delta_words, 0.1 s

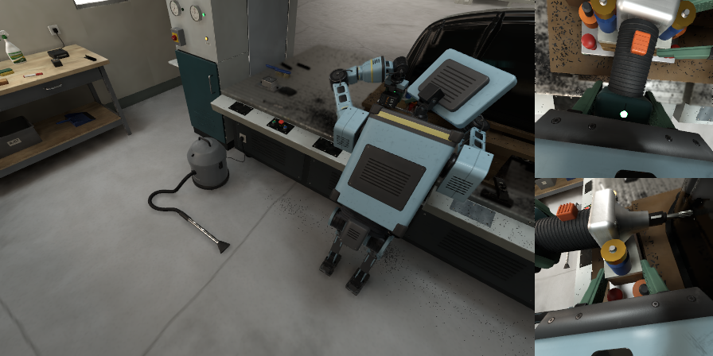R 863 737 1454, -61 63 48, 62 0 78, 56. L 740 704 1411, 23 95 23, 70 0 -71, 70. Base. Camera 1046, 1 70 72, 100 -1 0

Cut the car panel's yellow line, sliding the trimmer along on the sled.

R right 12 near 6 tipaway 0 close 40 L right 6 up 3 near 6 tipaway 0 close 10 B500500500
